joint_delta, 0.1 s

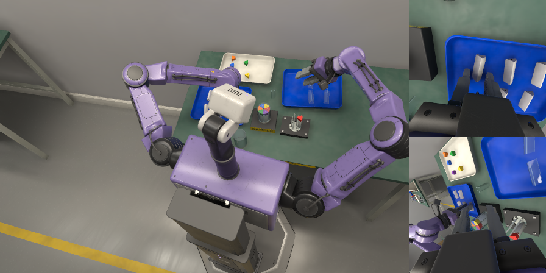R joints 145 35 31 96 18 -65 25, 521 -109 177, 0 71 -71, 0 -71 -71, 34. L joints 120 46 62 124 -49 -89 -80, 402 139 34, 0 0 -100, -6 100 0, 30. Torso joints 592. Base. Camera -252 -227 1257, 35 31 -88, 37 -91 -17

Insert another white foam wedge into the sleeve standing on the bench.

R501500500500500500500500 L483497491502470520499500 B500500500
